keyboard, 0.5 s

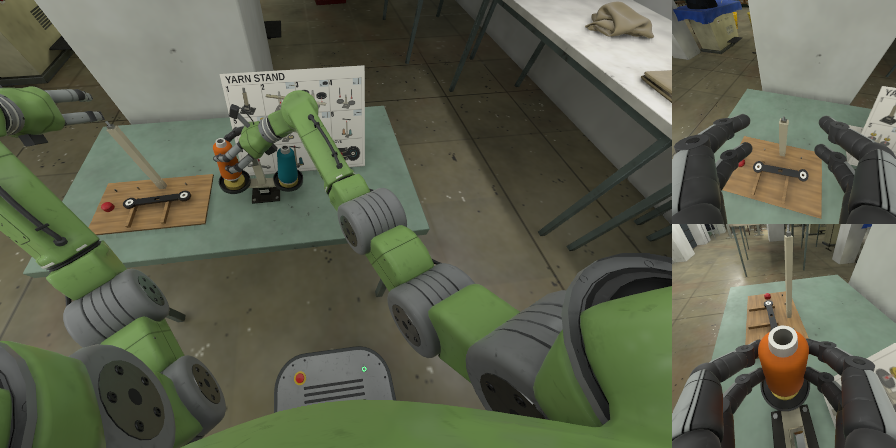R -293 490 525, -85 53 3, 4 2 100, 37, tips 19 -27 146, 18 27 146, -18 29 146, -18 -29 146. L -535 314 458, -27 53 80, 95 0 32, 76, tips 19 46 146, 18 -46 146, -18 -46 147, -18 46 147. Base. Camera 662, 0 85 53, 100 0 0

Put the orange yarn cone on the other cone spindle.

R> a2 f21 x15
